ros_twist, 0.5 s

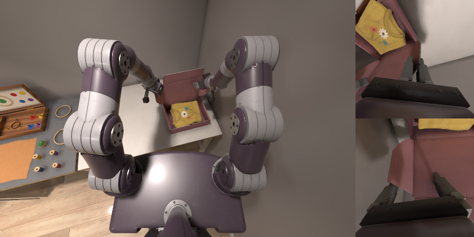R 585 -148 1021, 69 14 -71, -33 94 -13, 91. L 512 113 1007, 29 -14 -95, 43 90 0, 15. Base. Head 0 62. Camera 5 0 1647, 47 0 -88, 0 -100 0

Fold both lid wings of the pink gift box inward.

right_twist: {linear: {x: -0.007, y: 0.005, z: 0.009}, angular: {x: 0.06, y: 0.02, z: -0.06}}
right_gripper: {position: 0.090}
left_twist: {linear: {x: -0.002, y: -0.001, z: -0.001}, angular: {x: 0.00, y: 0.00, z: 0.16}}
left_gripper: {position: 0.011}
cmd_vel: {linear: {x: 0.000, y: 0.000}, angular: {z: 0.000}}
head: {pan: 0.00, tilt: 0.00}
